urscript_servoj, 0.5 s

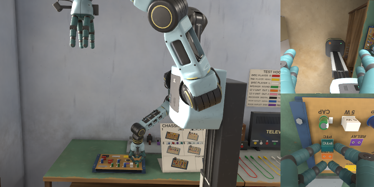R joints -29 55 -17 110 22 -72 36, 249 -409 55, 0 -29 -96, 100 -1 0, 22, tips 18 -19 129, 19 20 130, -19 9 127, -19 -8 127. L joints 156 14 -140 56 -28 110 -65, 460 181 730, 0 0 -100, 0 -100 0, 112, tips 19 66 131, 19 -66 131, -19 -66 131, -19 66 131. Torso joints 856. Base. Camera 308 956 702, -5 -98 -17, -100 4 3
servoj([-0.5016, 0.9592, -0.3034, 1.9134, 0.3859, -1.2524, 0.6340]) # right
rq_move(204) # right
set_thumb([0.018, -0.019, 0.129]) # right
set_index([0.019, 0.020, 0.130]) # right
set_middle([-0.019, 0.009, 0.127]) # right
set_ring([-0.019, -0.008, 0.127]) # right
servoj([2.7142, 0.2440, -2.4350, 0.9802, -0.4843, 1.9272, -1.1422]) # left
rq_move(0) # left
set_thumb([0.019, 0.066, 0.131]) # left
set_index([0.019, -0.066, 0.131]) # left
set_middle([-0.019, -0.066, 0.131]) # left
set_ring([-0.019, 0.066, 0.131]) # left
set_torso([0.856])
set_base([0.000, 0.000, 0.0000])

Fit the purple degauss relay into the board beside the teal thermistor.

servoj([-0.6927, 1.1639, -0.0491, 2.1229, 0.5591, -1.3399, 0.6832]) # right
rq_move(185) # right
set_thumb([0.018, -0.023, 0.130]) # right
set_index([0.019, 0.023, 0.130]) # right
set_middle([-0.019, 0.023, 0.131]) # right
set_ring([-0.019, -0.023, 0.131]) # right
servoj([2.7146, 0.2447, -2.4351, 0.9826, -0.4843, 1.9256, -1.1415]) # left
set_base([0.000, 0.000, -0.0002])
